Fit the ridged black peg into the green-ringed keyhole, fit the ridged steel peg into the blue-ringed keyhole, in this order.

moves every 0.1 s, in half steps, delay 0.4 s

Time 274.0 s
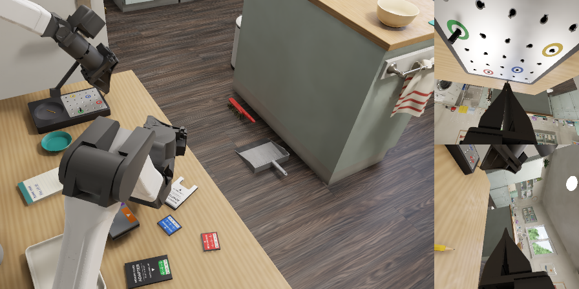C543 R472654437496500600501400501000 L437676483548583527453499588002

L479496491
L475498490497498503500
L469500490499498504500
L466502490499496507509
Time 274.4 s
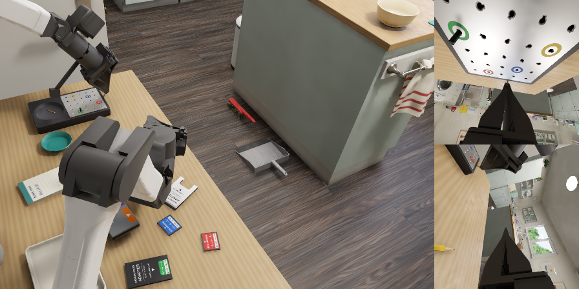C543 R472654437496500600501400501000 L437675483548583527454498589002

L468502492499496507509
L471502491499496507509
hold
hold
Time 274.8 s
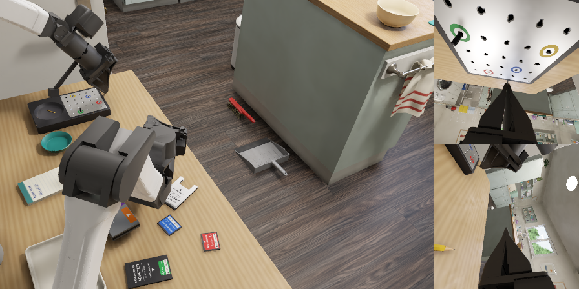C543 R472654437496500600501400501000 L436675482548583527453498588002

hold
L485502496493498515500
L494500498487500525500
L495498496481500536500
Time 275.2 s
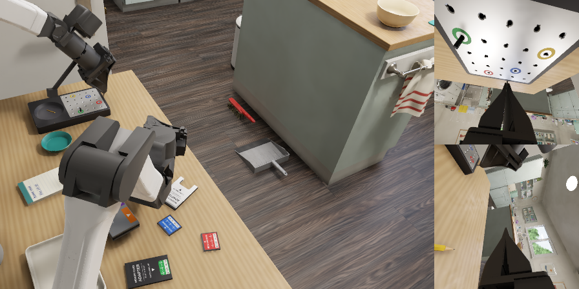C543 R472654437496500600501400501000 L435675482548583528453498588002

L497500497478500542509
L488504490475502547500
L474508478472502550500
L468510476474500544500
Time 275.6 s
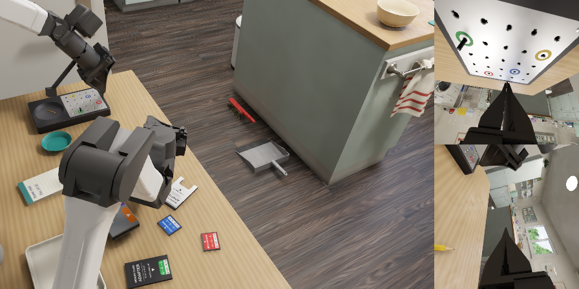C543 R472654437496500600501400501000 L435674482545586526453498588002

hold
hold
hold
hold
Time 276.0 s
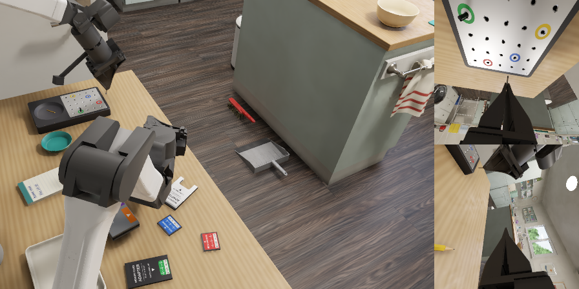C543 R472654437496500600501400501000 L437673484532593518453499588002

L492506494498502509509
hold
hold
hold
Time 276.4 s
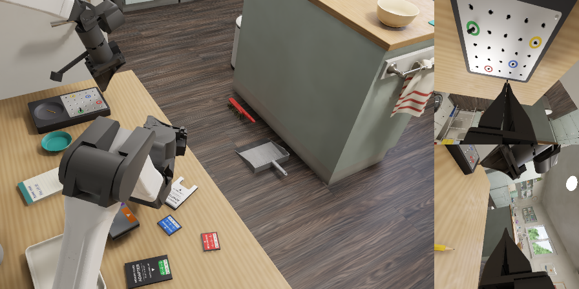C543 R472654437496500600501400501000 L434673482524596513453500588003

hold
L497506495498502506490
L498500496
L503476503502500501500
L509448508507500495500
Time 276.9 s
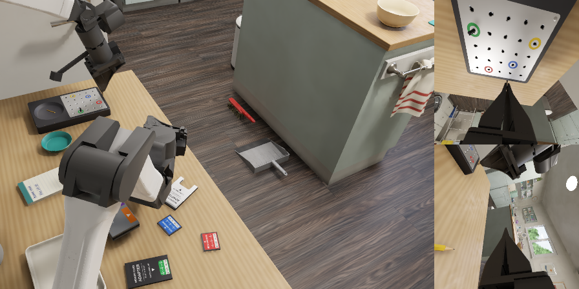C543 R472654437496500600501400501000 L434673482523596513453499588002

L514434509
L516432506506498492500
L513440503
L508452499
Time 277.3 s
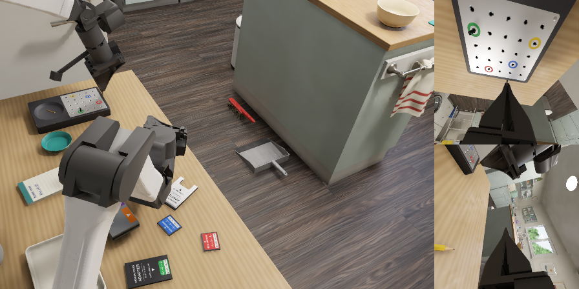C543 R472654437496500600501400501000 L434673482523597513453500588001

hold
hold
hold
hold
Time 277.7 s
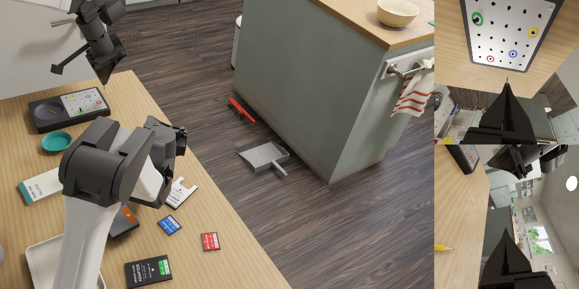C543 R472654437496500600501400501000 L435668483525596514453499588001

hold
L495478503505484497500
L483482504508468496500
L476484504508454496500
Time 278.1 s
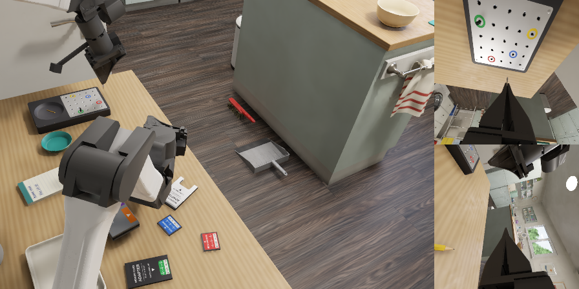C543 R472654437496500600501400500000 L435667482524596513453499588001

L470486501508444496500
L472488500507442498500
L475490502507440495500
L475490505508438496500
L473490504508438496500
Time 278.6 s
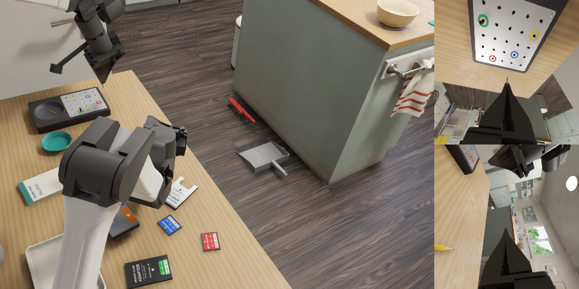C543 R472654437496500600501400500000 L434667482523596516447499584001

L470490499507436498500
L467490496506438499500
L465490495504436501500
L467490496504438501500
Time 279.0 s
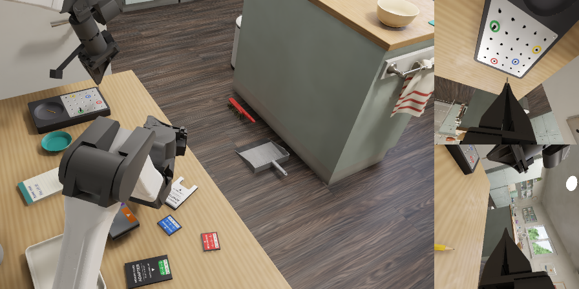C543 R472654437496500600501400500000 L431667481519596521429499570001

L467490493504438501500
L466492490506438502500
L464492491506438502500
L462492492506436502500
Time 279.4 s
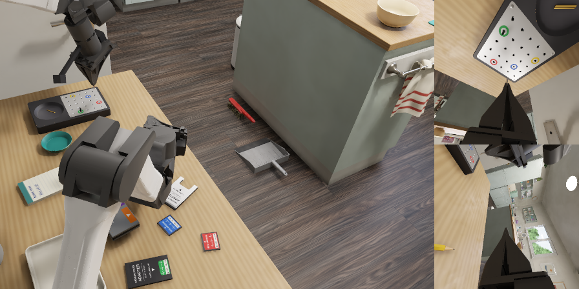C543 R472654437496500600501400500000 L428667480513596525414498551001

R501466493 L464492494507438501500
L465492492507438501500
L464492494507438501500
L464492494507438504500
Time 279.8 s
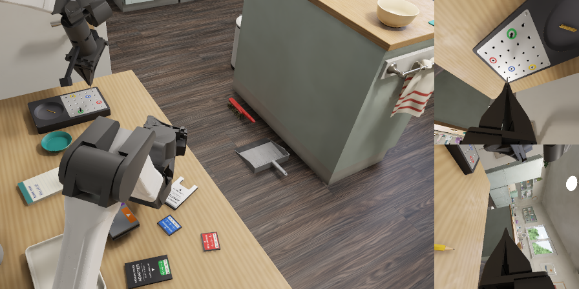C543 R472654437496500600501400500000 L425666479506596529404498529001

L464492494507438504500
L464494494507438504500
L464500491507442504500
L466504490506446505500
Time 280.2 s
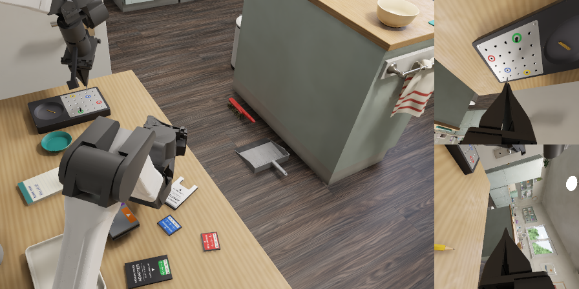C543 R472654437496500600501400500000 L423666478499595531400498505001

L471504491505458504500
hold
hold
hold
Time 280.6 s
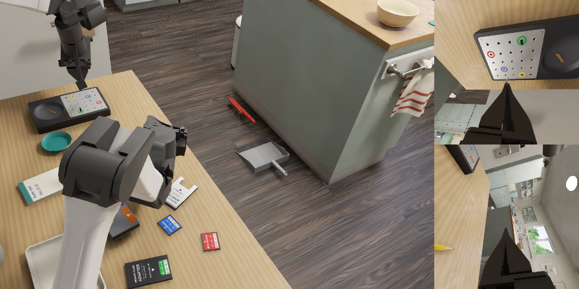C543 R472654437496500600501400500000 L420666477491594532402497481001

hold
hold
hold
L485506503501496508500
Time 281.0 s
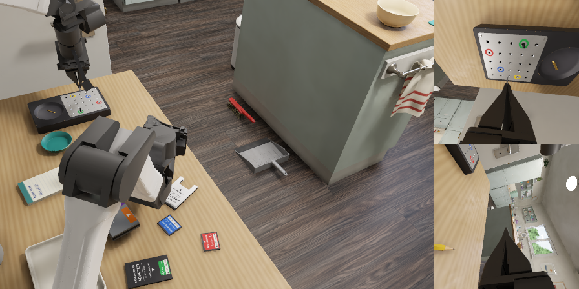C543 R472654437496500600501400500000 L418667476486594531406497467001

L484516507500498513500
L482518509501498514500
L482520509500498516500
L484518507501498514500
hold
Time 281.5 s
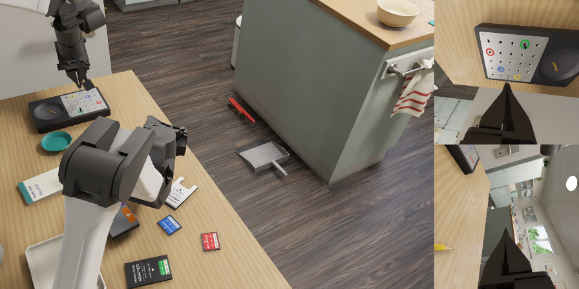C543 R472654437496500600501400500000 L418667476486594531406497465001

hold
hold
hold
hold
